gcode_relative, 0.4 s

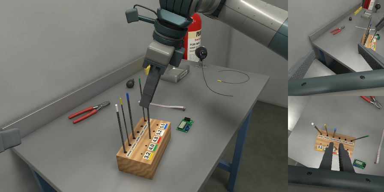R 473 -58 190, 31 12 -94, 36 -93 0, 16. L 520 294 280, 54 -67 -51, -74 -67 11, 128. Camera 168 306 480, 56 -65 -51, -78 -62 -7

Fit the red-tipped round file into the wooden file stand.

T1 G91 G1 X0.8 Y0.6 Z-1.7
